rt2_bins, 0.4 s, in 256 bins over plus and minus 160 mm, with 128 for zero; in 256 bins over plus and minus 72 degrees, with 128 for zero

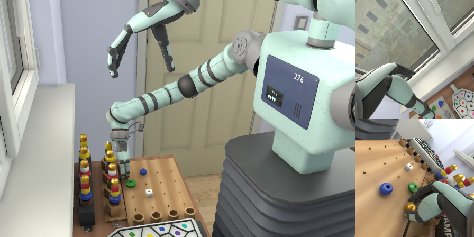R 419 -306 23, 0 0 -100, 20 98 0, 18, tips 13 23 105, 20 54 105, 6 54 105. L 482 83 530, 0 0 -100, -100 0 0, 81, tips 13 10 103, 18 -89 104, 3 -90 105. Base. Camera 637 590 705, -36 -82 -45, -93 37 8

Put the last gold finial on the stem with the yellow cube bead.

0 128 128 137 128 128 128 254 129 143 123 127 120 125 127 119 125 128 128 128 128 128 128 0 128 128 128 128 128 128 128 128 128 128 128 128
